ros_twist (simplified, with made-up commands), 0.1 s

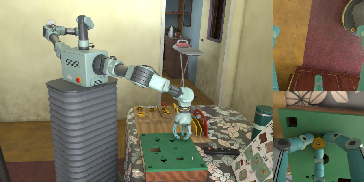R 171 -665 92, 0 0 -100, -93 -37 0, 20, tips 0 -18 146, 16 9 146, -15 10 146. L 361 502 338, 0 0 -100, 0 -100 0, 142, tips 0 82 147, 71 -41 147, -71 -41 147. Base. Camera -886 -1298 737, 70 65 -30, 68 -73 1

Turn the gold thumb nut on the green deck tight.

right_twist: {linear: {x: 0.002, y: 0.000, z: 0.004}, angular: {x: -0.03, y: 0.01, z: -1.99}}
right_gripper: {position: 0.005}
right_thumb: {thumb_x: 0.000, thumb_y: 0.000, thumb_z: 0.000}
right_index: {index_x: 0.000, index_y: 0.000, index_z: 0.000}
right_middle: {middle_x: 0.000, middle_y: 0.000, middle_z: 0.000}
left_twist: {linear: {x: 0.000, y: 0.000, z: 0.000}, angular: {x: 0.00, y: 0.00, z: 0.00}}
left_gripper: {position: 0.142}
left_thumb: {thumb_x: 0.000, thumb_y: 0.000, thumb_z: 0.000}
left_index: {index_x: 0.000, index_y: 0.000, index_z: 0.000}
left_middle: {middle_x: 0.000, middle_y: 0.000, middle_z: 0.000}
cmd_vel: {linear: {x: 0.000, y: 0.000}, angular: {z: 0.00}}
